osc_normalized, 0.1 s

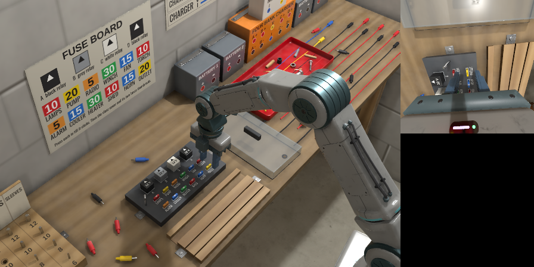R 603 -110 57, 0 0 -100, -99 16 0, 36. Base. Camera 124 705 1150, 37 -59 -72, -84 -54 1

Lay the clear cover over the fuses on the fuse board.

[-0.025, -0.097, 0.074, -0.001, -0.001, -0.244, 0.35, 0.000, 0.000, 0.000]
